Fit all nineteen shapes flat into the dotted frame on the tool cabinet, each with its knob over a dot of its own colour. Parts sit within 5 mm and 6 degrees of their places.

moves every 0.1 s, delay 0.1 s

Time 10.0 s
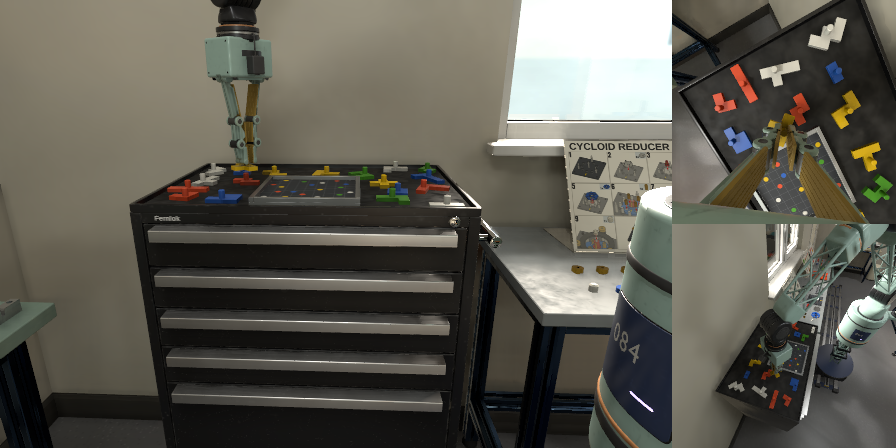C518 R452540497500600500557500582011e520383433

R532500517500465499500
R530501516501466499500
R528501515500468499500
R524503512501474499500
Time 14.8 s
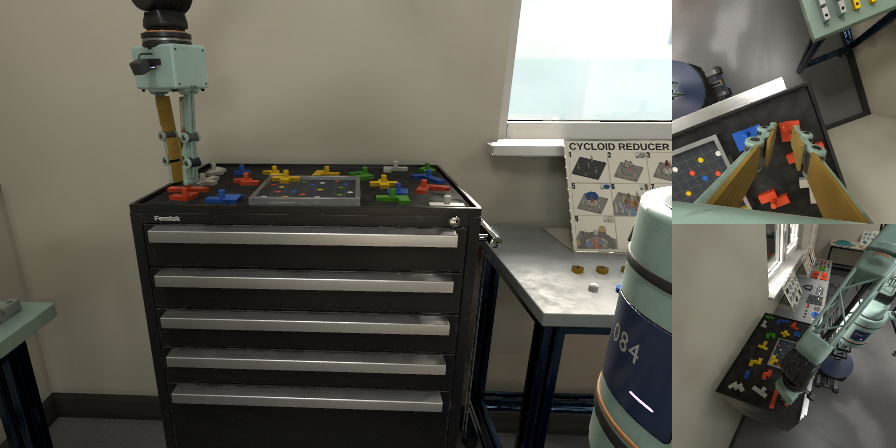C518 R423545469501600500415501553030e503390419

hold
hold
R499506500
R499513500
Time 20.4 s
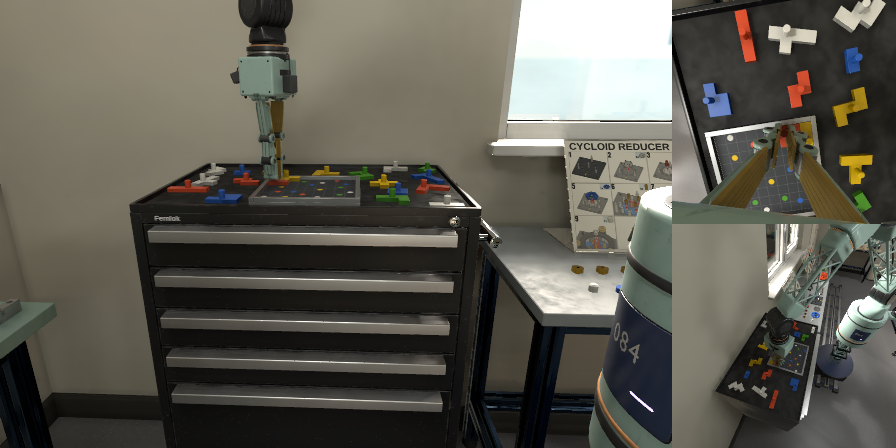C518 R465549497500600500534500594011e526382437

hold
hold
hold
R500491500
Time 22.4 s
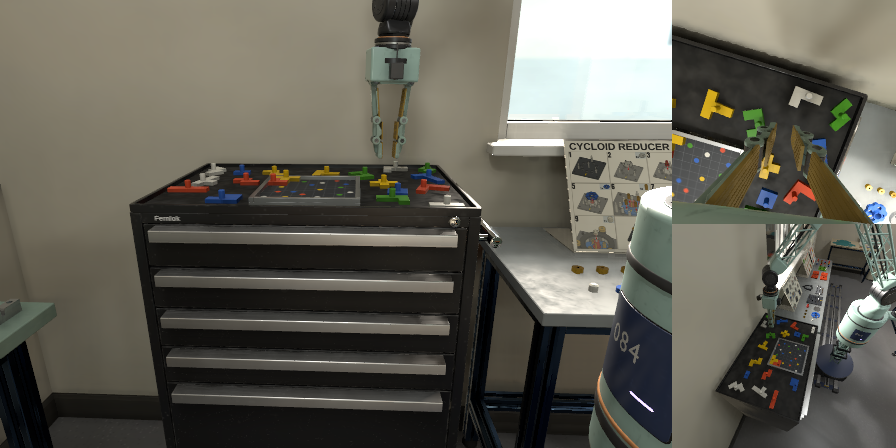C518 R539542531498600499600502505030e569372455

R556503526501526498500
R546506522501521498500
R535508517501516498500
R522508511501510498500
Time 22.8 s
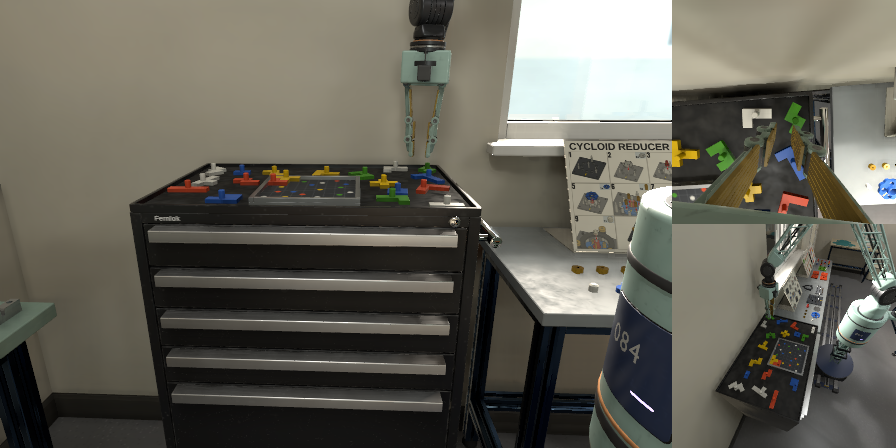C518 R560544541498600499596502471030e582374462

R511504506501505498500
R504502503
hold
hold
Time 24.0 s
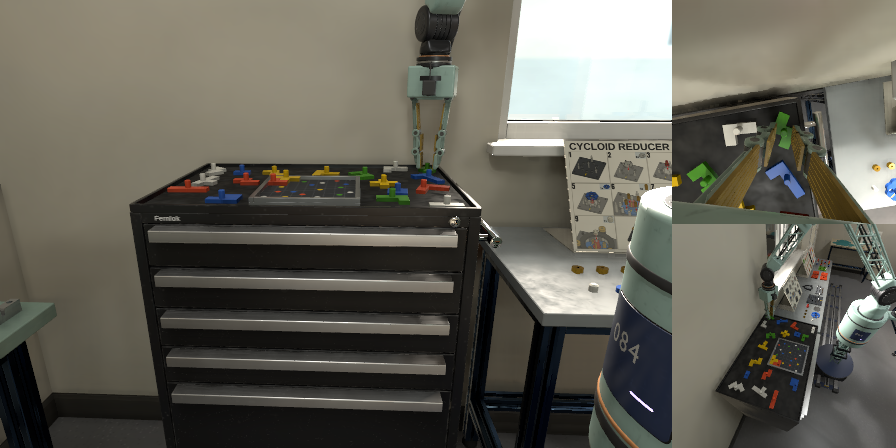C518 R565552543500600500593500464030e584379467

R500499500500500500470
R500500500
hold
hold
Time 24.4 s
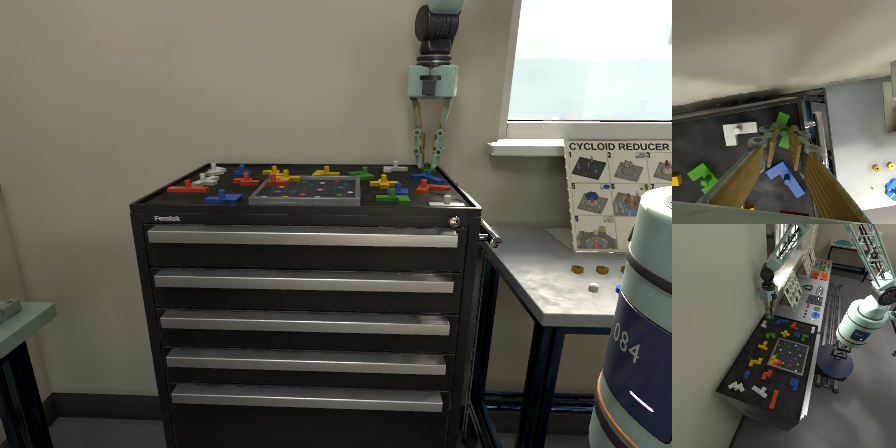C518 R565551543500600500593500464016e584379467

hold
hold
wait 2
R500489500
R499479500
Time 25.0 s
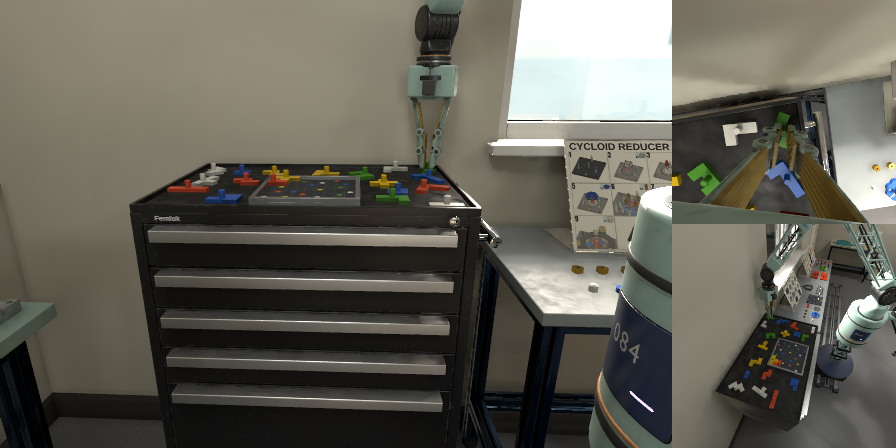C518 R565551543500600500593500464011e584379467

R494473497500496500500
R487477493500490500500
R474485487499481500500
R463491482499473500500
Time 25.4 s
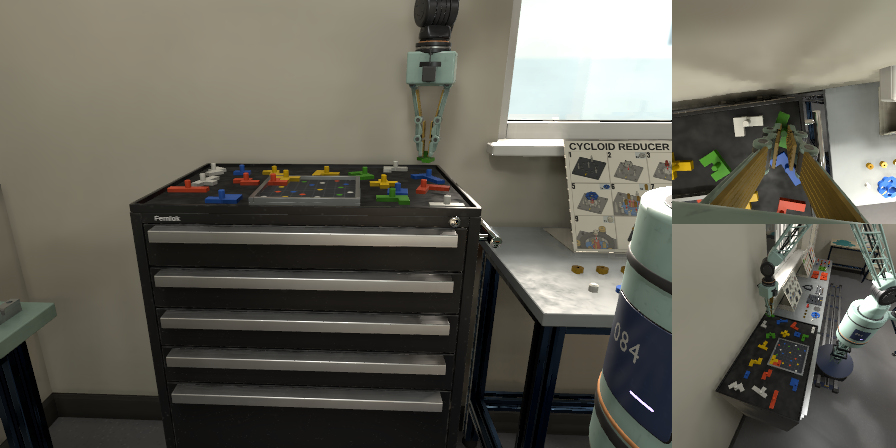C518 R562542542500600501596500471011e584373462

R455498479500467499500
R451499476500464500500
R449500474499463501500
R449501475499462501500
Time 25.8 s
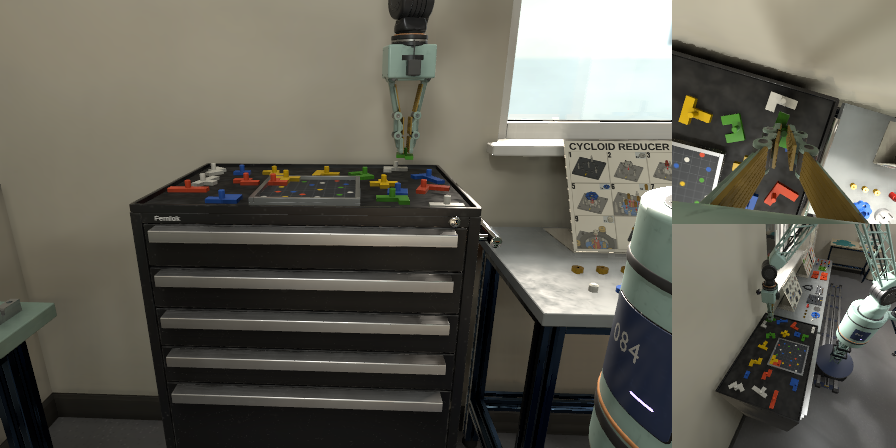C518 R545540534501600501599499515011e573371456

R448500475499462501500
R448499475499462501500
R449499475499462501500
R449500475499462502500
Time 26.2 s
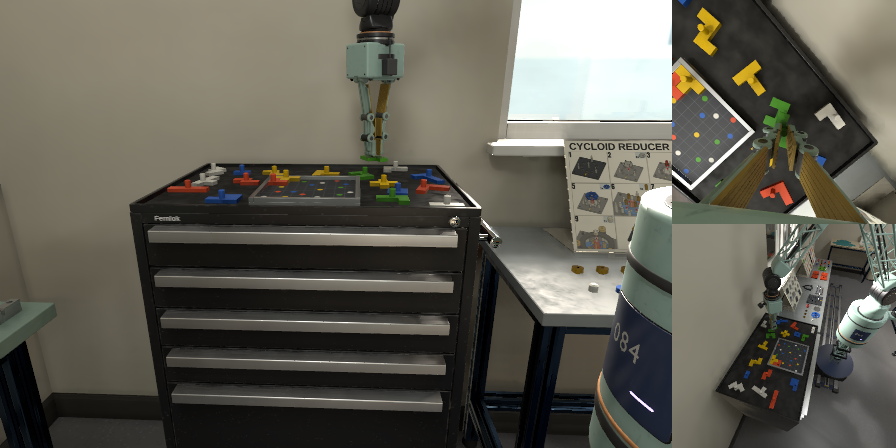C518 R523540523501600501576498565011e561371450

R449500475499463502500
R449501475499463502500
R451501476499464501500
R454502477499466501500
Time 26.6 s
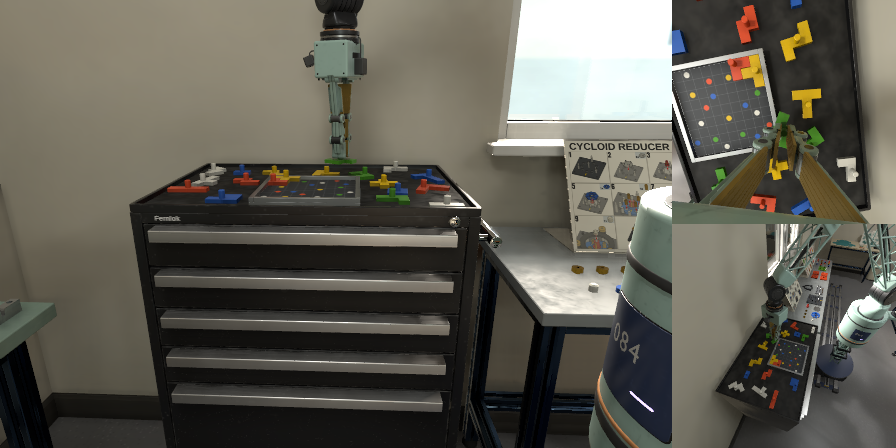C518 R502540513501600501530499595011e549372444

R462503481499472501500
R471505486499479502500
R482504492499487502500
R491502496500493502500
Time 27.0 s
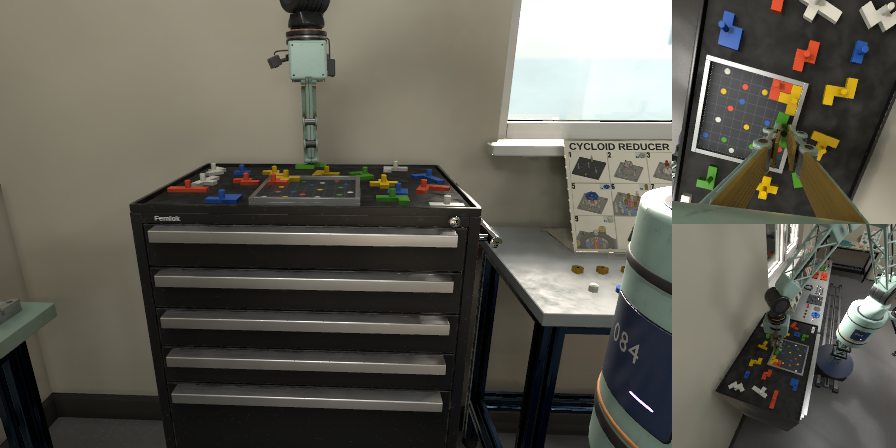C518 R486541505502600500489500599011e539374440

R497501499
R500500500500499501500
hold
hold
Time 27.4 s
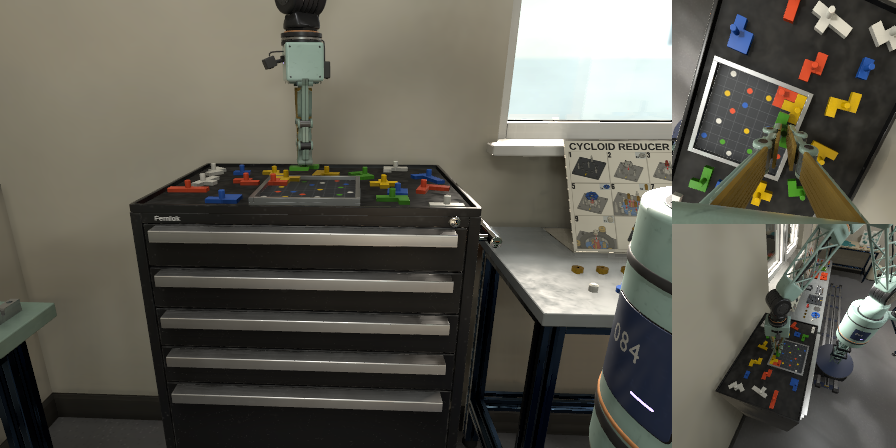C518 R483542504500600500482500598011e538374439

R499506500
R499512500
R500516500
R501514499
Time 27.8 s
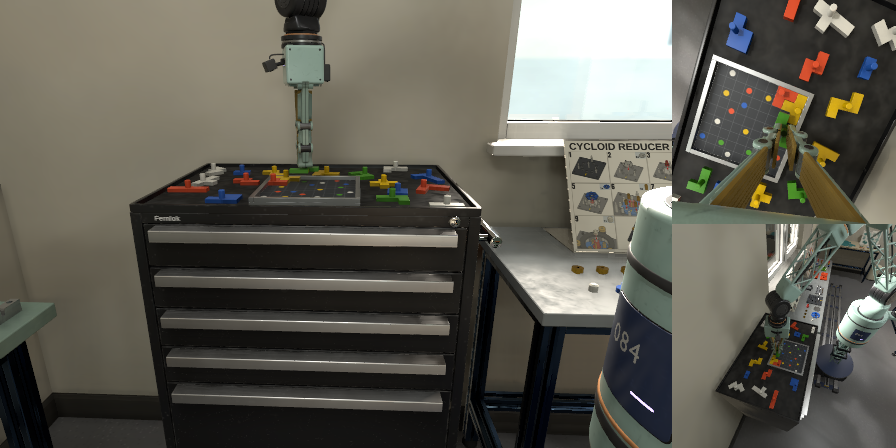C518 R483544504500600500482500598011e537376440

R500510500
R499507501
R498504502
hold
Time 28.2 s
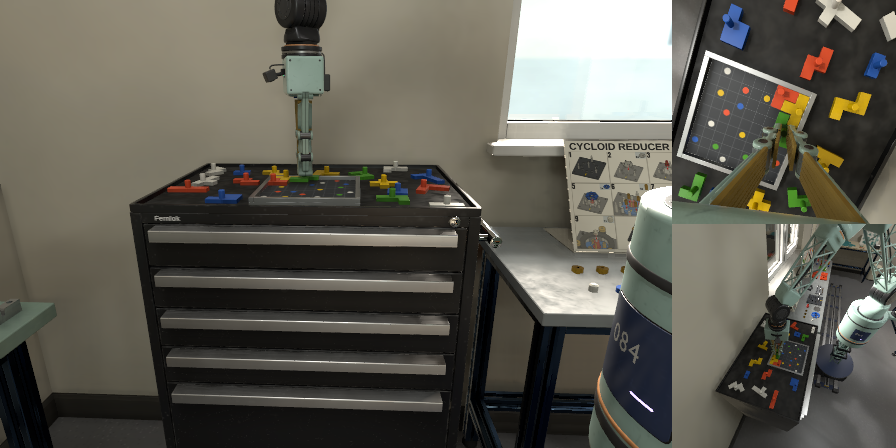C518 R483549504500600500482500598011e536378442

R499501501
hold
hold
R500500500500500500510
R500500500500500500509
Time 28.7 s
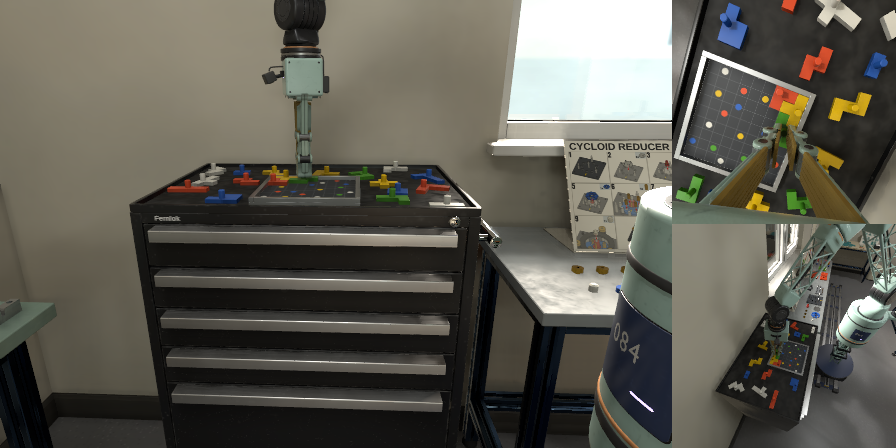C518 R483549504500600500482500598011e535379442

hold
hold
hold
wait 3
R500491500
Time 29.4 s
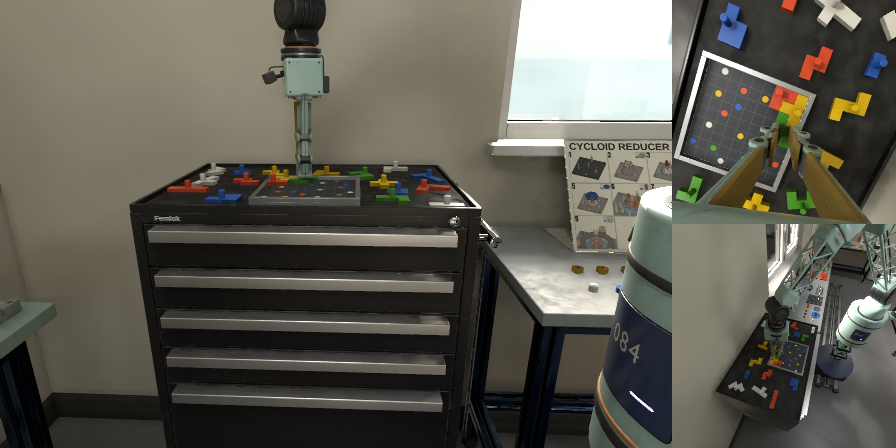C518 R483549504500600500482500598021e535379442

R499482500500500500509
R492482498
R482489495
R466496492
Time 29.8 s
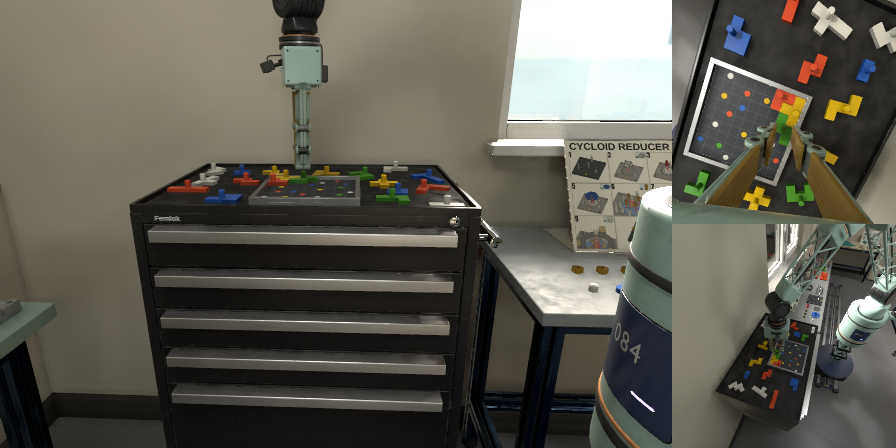C518 R481543504500600500482500598030e536376440

R453496488
R441498485
R435499484
R432501484
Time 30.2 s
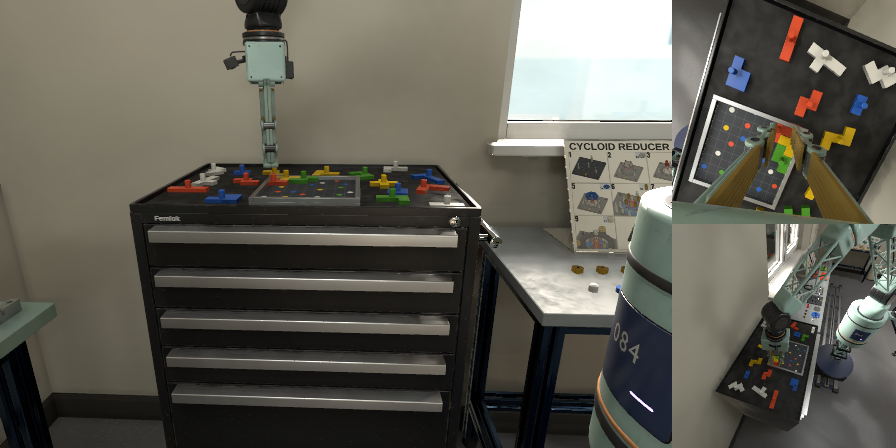C518 R460542499501600500482500598030e527381436

R433501484
R435502484500501502500
R439503485
R450507488
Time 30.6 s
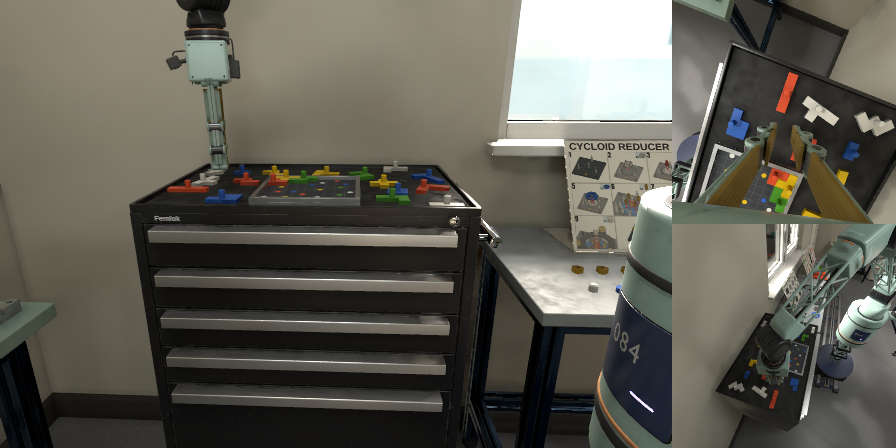C518 R433542492502600500483501599030e511391432

R462509491
R477507495
R487505497
R495503499
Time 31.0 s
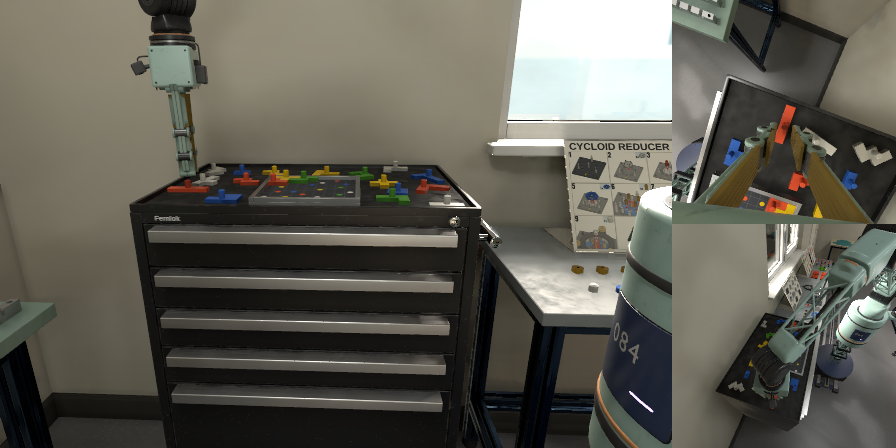C518 R419545489502600500483501599030e501401430

hold
hold
hold
R500506500
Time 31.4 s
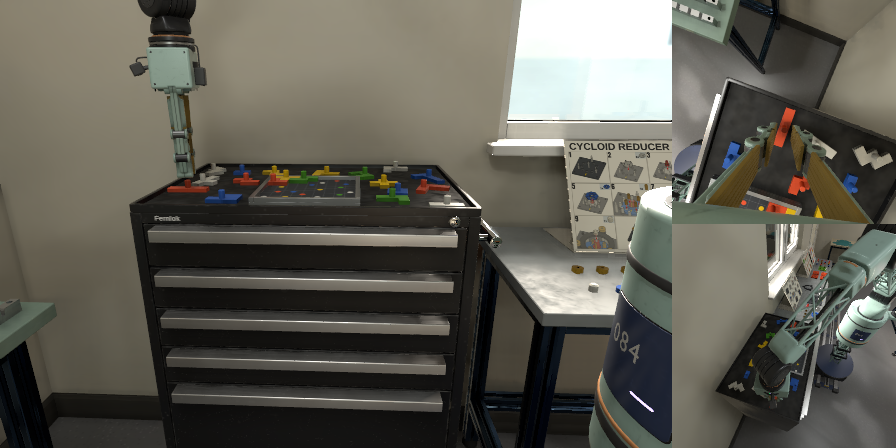C518 R418545488500600500483500599030e501401430

R500513500
R500516500
R500513500
R500506500
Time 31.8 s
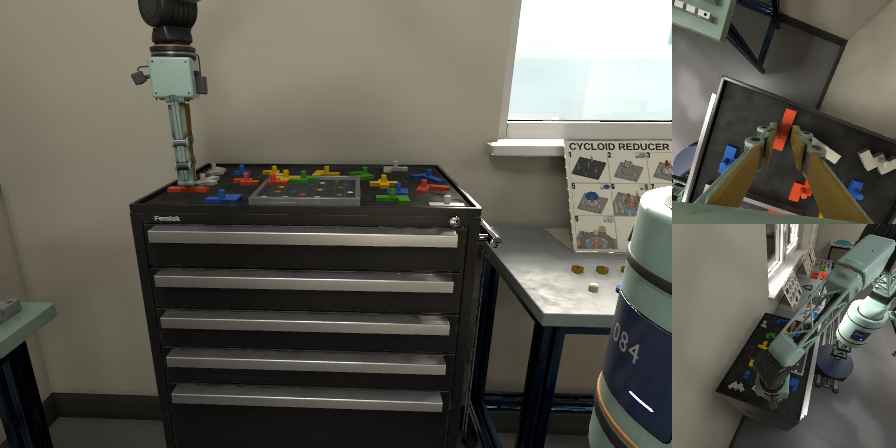C518 R418550488500600500483500599030e500403431

hold
hold
R500500500500500500470
hold
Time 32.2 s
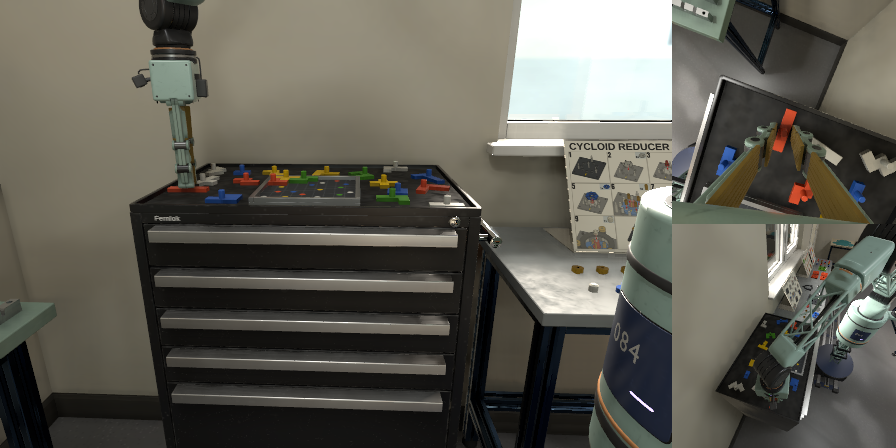C518 R418551488500600500483500599030e500404431

hold
hold
hold
hold
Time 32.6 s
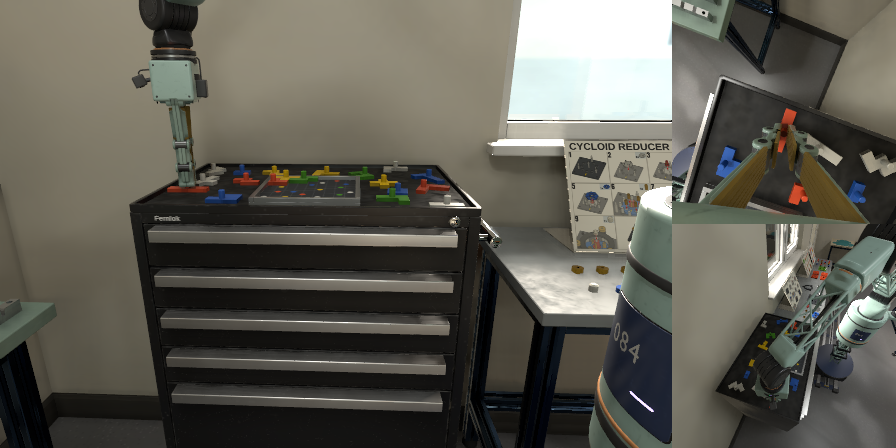C518 R418551488500600500483500599012e500404431

hold
hold
R500489500
R501479500
R508472501
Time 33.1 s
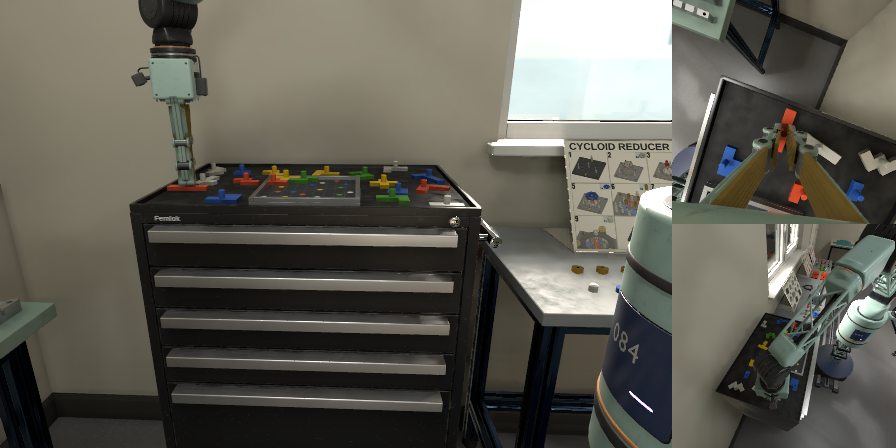C518 R418549488500600500483500599011e500403431

R516476504
R531484507
R543491509
R554497511
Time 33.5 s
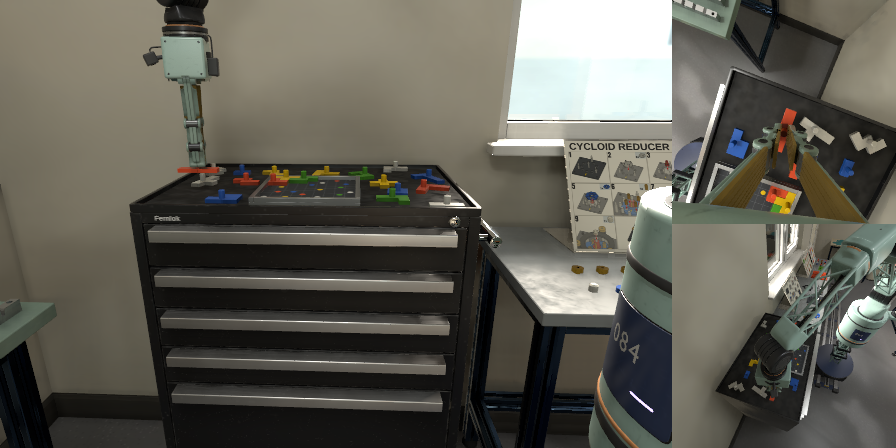C518 R427540490499600500483500599011e506394430

R559499512
R562499512
R562500513500501498500
R561500512
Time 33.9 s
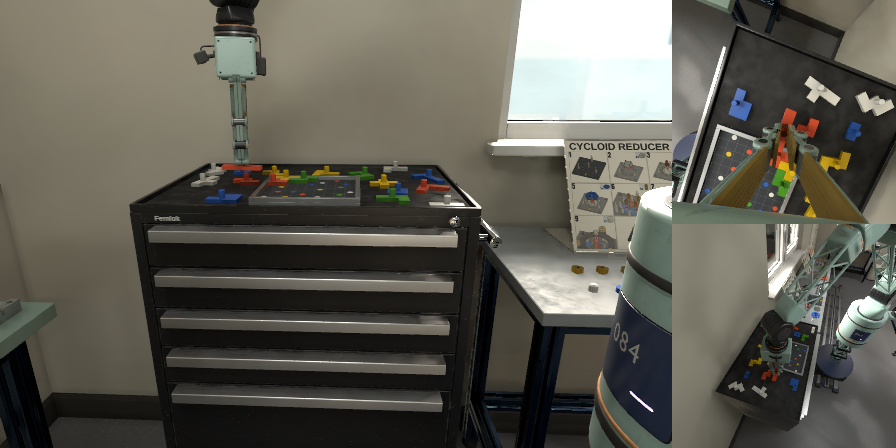C518 R451540495498600500483499599011e520383433

R561500513
R561500513
R561499513499501498500
R559500512
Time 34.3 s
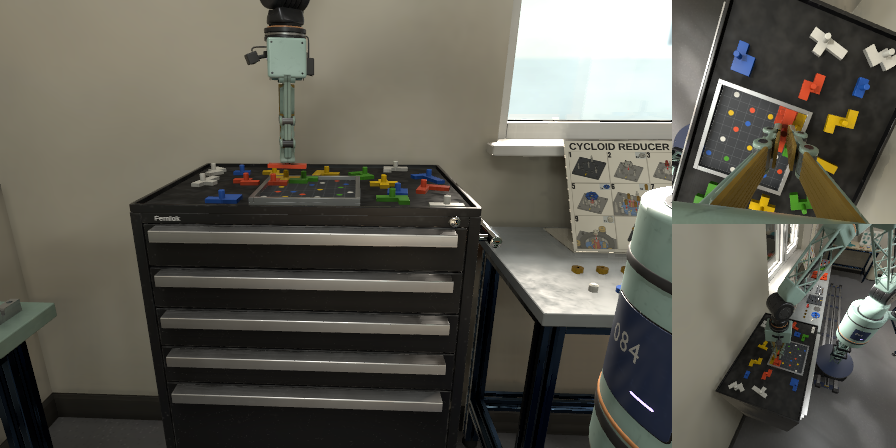C518 R477540500498600500484499599011e534375436

R555501511
R545503510
R534504508
R521504504
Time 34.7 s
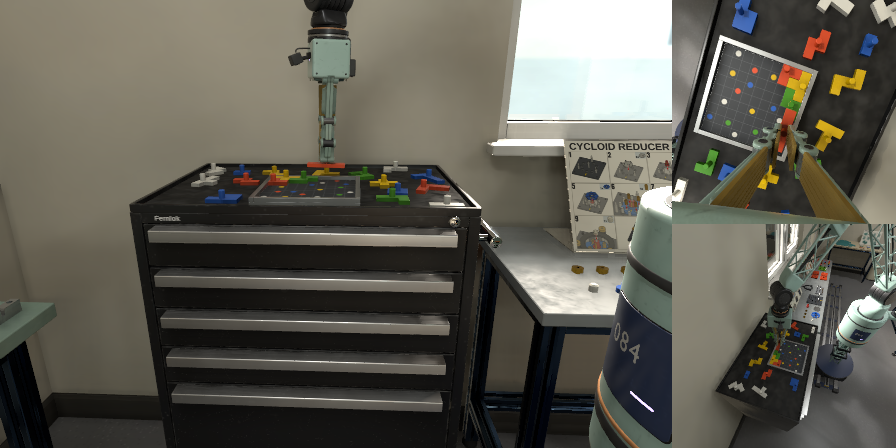C518 R498540505498600500485500599011e547370440

R511503502
hold
R501501501
hold
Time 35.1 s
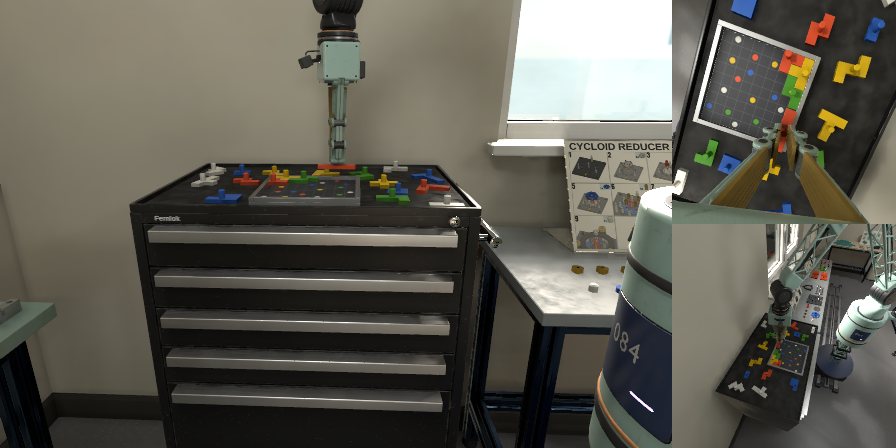C518 R502541505499600500485500599011e549369441

hold
R500500500501500499500
R500501500501500497500
R499503500501500496500
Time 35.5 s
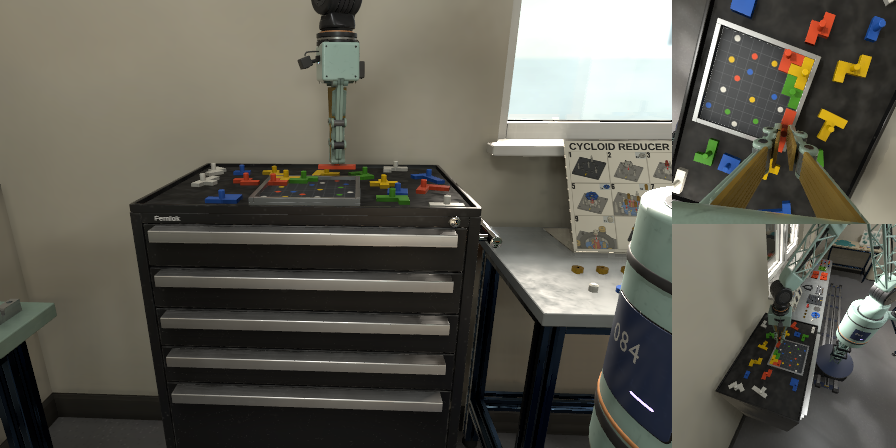C518 R503542505501600500485500599011e549370441

R498505501501499495500
R498506500501499496500
R499507500501499497500
R500508499
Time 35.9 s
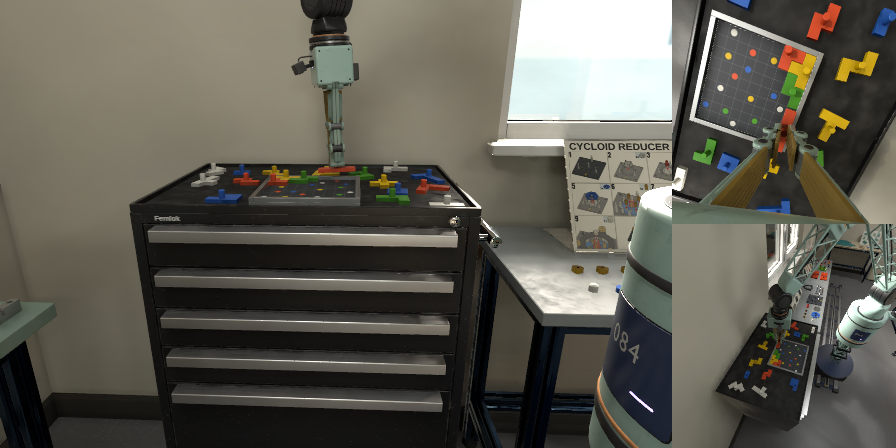C518 R502544506506600501484500599011e545372441

R500509500
hold
R500502500
hold
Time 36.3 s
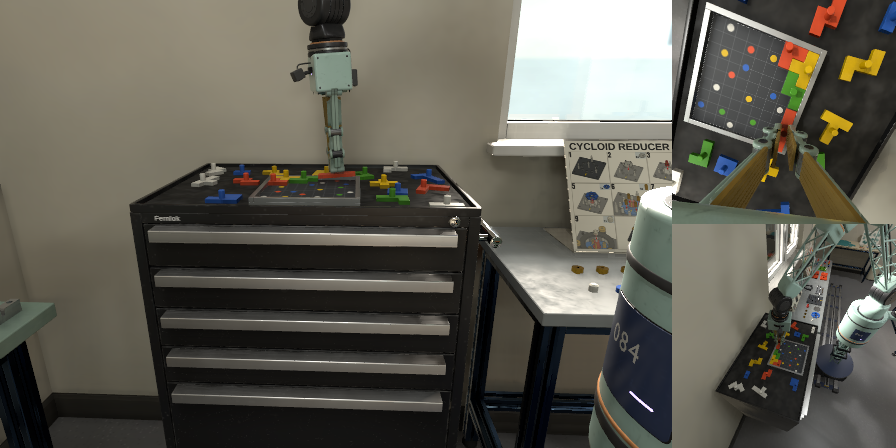C518 R502547506507600501484500599011e543374442

hold
R500503500
R500506500
R500508501
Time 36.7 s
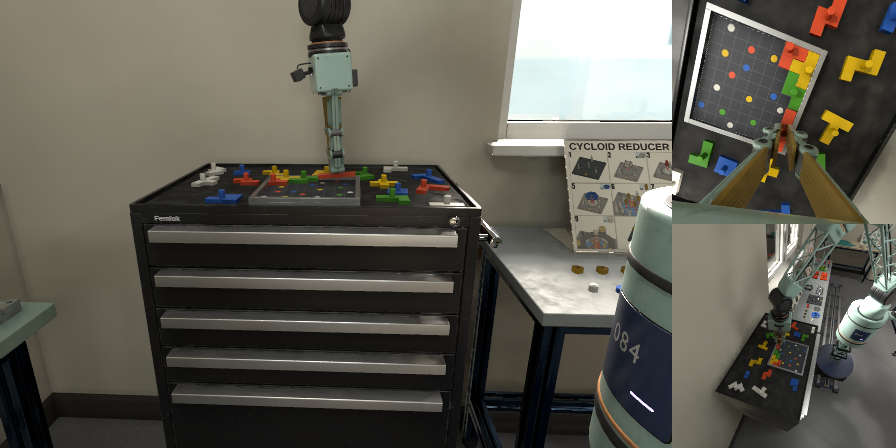C518 R502547505507600501484500599011e543374442

R500507501
hold
hold
hold
